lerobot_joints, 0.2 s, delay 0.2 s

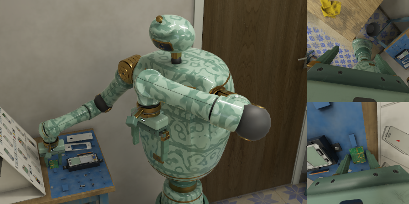R joints 1 43 1 94 70 -114 -25, 343 -498 14, -6 -17 -98, 90 -43 2, 48. L joints 125 47 -91 118 -104 121 -148, 368 184 436, 0 0 -100, 0 -100 0, 110. Torso joints 357. Base. Camera 1017 880 1074, -62 -64 -45, -72 69 -1
{"right_j1.pos": 1.2, "right_j2.pos": 42.9, "right_j3.pos": 0.8, "right_j4.pos": 94.3, "right_j5.pos": 70.4, "right_j6.pos": -113.6, "right_j7.pos": -24.7, "right_grip.pos": 44, "left_j1.pos": 125.4, "left_j2.pos": 46.7, "left_j3.pos": -91.2, "left_j4.pos": 118.5, "left_j5.pos": -103.7, "left_j6.pos": 121.1, "left_j7.pos": -147.9, "left_grip.pos": 100, "t1.pos": 356.6, "forward.pos": 0.0, "left.pos": 0.0, "turn_left.pos": 0.0}

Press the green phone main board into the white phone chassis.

{"right_j1.pos": 0.5, "right_j2.pos": 43.8, "right_j3.pos": 1.6, "right_j4.pos": 96.6, "right_j5.pos": 72.7, "right_j6.pos": -116.0, "right_j7.pos": -22.5, "right_grip.pos": 33, "left_j1.pos": 125.4, "left_j2.pos": 46.8, "left_j3.pos": -91.1, "left_j4.pos": 118.5, "left_j5.pos": -103.7, "left_j6.pos": 121.1, "left_j7.pos": -147.9, "left_grip.pos": 100, "t1.pos": 356.6, "forward.pos": 0.0, "left.pos": 0.0, "turn_left.pos": 0.0}
